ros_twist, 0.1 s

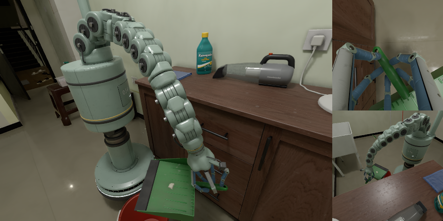R 571 -331 556, 32 -1 -95, -95 2 -32, 41, tips 0 -34 190, 14 -5 191, 14 20 191, -13 18 190, -13 -4 191. Camera 499 -724 1129, -18 85 -50, 98 15 -9

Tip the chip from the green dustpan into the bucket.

twist: {linear: {x: 0.000, y: -0.001, z: 0.000}, angular: {x: 0.00, y: 0.00, z: 0.00}}
gripper: {position: 0.027}
thumb: {thumb_x: 0.000, thumb_y: 0.000, thumb_z: 0.000}
index: {index_x: 0.000, index_y: 0.000, index_z: 0.000}
middle: {middle_x: 0.000, middle_y: 0.000, middle_z: 0.000}
ring: {ring_x: 0.000, ring_y: 0.000, ring_z: 0.000}
little: {little_x: 0.000, little_y: 0.000, little_z: 0.000}
